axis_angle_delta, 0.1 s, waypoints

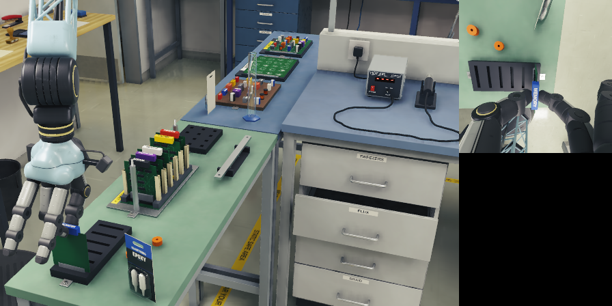R 282 -546 869, -5 -6 -100, -65 -76 8, 5, tips 0 -16 175, 30 113 166, 0 12 178, -30 119 162. Camera 258 -1472 1470, 32 83 -46, 93 -36 0

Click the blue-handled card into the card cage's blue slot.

position: 1.3 1.4 7.9; rotation: 0.01 -0.01 1.00 7.6; gripper: 0.0; thumb: 0.0 2.8 -1.5; index: 0.0 -0.5 0.3; middle: 0.0 -4.3 -2.9; ring: 0.0 -1.6 1.1
